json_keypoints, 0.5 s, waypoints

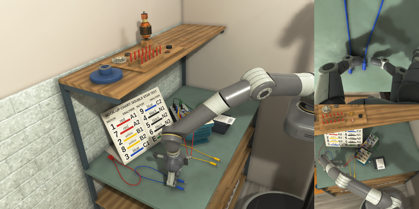R 559 454 10, -1 -10 -99, 12 -99 10, 19, tips 0 -23 158, 30 125 157, 0 20 160, -30 133 148. Base. Camera 159 1200 910, 47 -73 -49, -86 -51 -6
{"arm": {"points": [560.1, 466.0, 129.3, 556.7, 473.4, 8.0, 561.6, 434.5, 11.8], "thumb": [0.0, -22.7, 157.5], "index": [30.3, 124.6, 156.8], "middle": [0.0, 20.0, 160.4], "ring": [-30.3, 133.1, 148.2]}, "base": [0.0, 0.0, 0.000]}

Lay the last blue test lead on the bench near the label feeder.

{"arm": {"points": [535.2, 476.3, 117.2, 533.8, 489.8, -3.6, 536.8, 450.4, -1.6], "thumb": [0.0, -23.0, 157.6], "index": [30.3, 124.8, 156.6], "middle": [0.0, 20.1, 160.4], "ring": [-30.3, 79.8, 182.6]}, "base": [0.1, 0.0, -0.001]}
